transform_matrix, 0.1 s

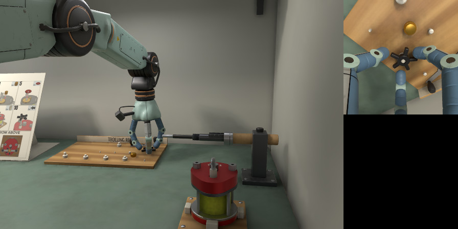R 682 101 36, 4 0 -100, 80 59 3, 42, tips 0 -29 147, 25 15 147, -25 14 147. Base. Camera -31 -373 309, 86 47 -20, 47 -88 -3
matrix: -0.595 0.803 0.040 0.682 0.804 0.595 0.005 0.101 -0.020 0.035 -0.999 0.036; gripper: 0.042; thumb: 0.000 -0.029 0.147; index: 0.025 0.015 0.147; middle: -0.025 0.014 0.147
base: 0.000 0.000 0.000

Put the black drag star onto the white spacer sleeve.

matrix: -0.595 0.803 0.040 0.682 0.804 0.595 0.005 0.101 -0.020 0.035 -0.999 0.037; gripper: 0.032; thumb: 0.000 -0.024 0.147; index: 0.021 0.012 0.147; middle: -0.020 0.011 0.147
